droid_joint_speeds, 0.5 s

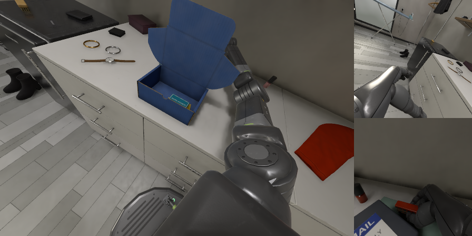R joints 68 72 -28 48 59 -43 54, 599 -784 814, 62 9 -78, 29 -95 13, 8, tips 15 29 124, 16 60 125, 6 44 70, -10 40 62, -21 39 56. L joints 26 42 10 143 58 -78 86, 465 186 847, 25 -83 -50, -92 -36 14, 96, tips 15 12 123, 21 -106 124, 4 -106 125, -13 -107 122, -28 -104 102. Torso joints 104. Base. Head -46 43. Camera 198 -61 1156, 29 -53 -80, -68 -70 21

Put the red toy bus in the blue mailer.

[-0.72, 0.70, -0.10, 0.58, 0.53, 0.30, 0.48, 1.00, 0.000, 0.000, 0.000, 0.000, 0.000, 0.000, 0.000, 0.000, -0.006, 0.000, 0.001, -0.006, -0.001, 0.000, -0.005, 0.00, 0.00, 0.00, 0.00, 0.00, 0.00, 0.00, 0.00, 0.000, 0.000, 0.000, 0.000, 0.000, 0.000, 0.000, 0.000, 0.000, 0.000, 0.000, 0.000, 0.000, 0.000, 0.000, 0.000, 0.000, 0.000, 0.000, 0.00, 0.00]
